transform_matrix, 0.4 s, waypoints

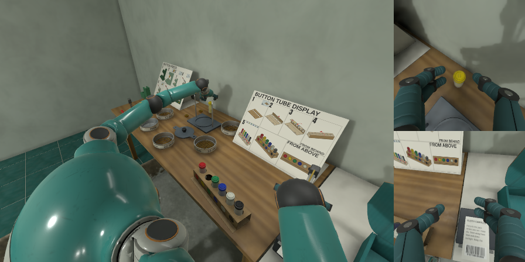R 463 -341 191, 66 13 -74, 20 -98 1, 55, tips 0 -37 145, 12 36 147, -12 36 147. L 821 453 118, 59 41 -69, 58 -82 1, 50, tips 0 34 146, 12 -34 147, -12 -33 147. Base. Camera 71 -423 646, 48 67 -57, 79 -61 -6
right matrix: 0.722 0.203 0.661 0.463 0.156 -0.979 0.130 -0.341 0.674 0.009 -0.739 0.191; gripper: 0.055; thumb: 0.000 -0.037 0.145; index: 0.012 0.036 0.147; middle: -0.012 0.036 0.147
left matrix: 0.561 0.577 0.593 0.821 0.402 -0.817 0.414 0.453 0.724 0.006 -0.690 0.118; gripper: 0.050; thumb: 0.000 0.034 0.146; index: 0.012 -0.034 0.147; middle: -0.012 -0.033 0.147
base: 0.000 0.000 0.000

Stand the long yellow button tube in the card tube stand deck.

right matrix: 0.722 0.203 0.661 0.464 0.156 -0.979 0.130 -0.341 0.674 0.009 -0.739 0.191; gripper: 0.056; index: 0.012 0.035 0.147
left matrix: 0.560 0.577 0.594 0.829 0.402 -0.817 0.414 0.456 0.724 0.006 -0.689 0.090; gripper: 0.034; thumb: 0.000 0.025 0.146; index: 0.012 -0.026 0.147; middle: -0.012 -0.024 0.147
